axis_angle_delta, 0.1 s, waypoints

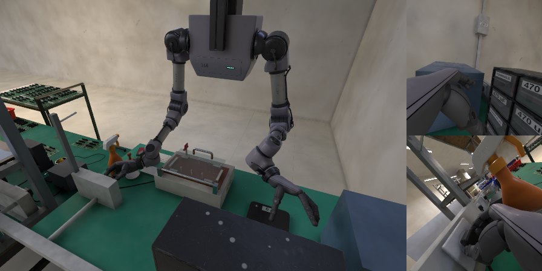R 476 -370 87, 98 0 -21, 1 -100 4, 29, tips 16 23 124, 22 68 125, 5 67 123, -12 43 56, -28 40 51. L 492 397 225, 75 23 -62, 0 -94 -35, 96, tips 15 12 123, 26 -105 124, 5 -106 125, -16 -106 122, -40 -102 103. Base. Camera 954 299 743, -79 -33 -51, -39 92 1

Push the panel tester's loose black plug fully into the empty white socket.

right position: 1.2 -0.3 0.5; rotation: -0.48 -0.86 -0.19 1.4; gripper: 1.4; thumb: 0.0 0.1 0.0; index: 0.0 -0.1 0.0; middle: 0.0 -0.1 0.0; ring: 0.0 0.0 0.0; little: 0.0 -0.1 0.0
left position: 0.7 -0.1 0.3; rotation: -0.13 -0.99 0.00 0.3
base: 0.0 0.0 0.0
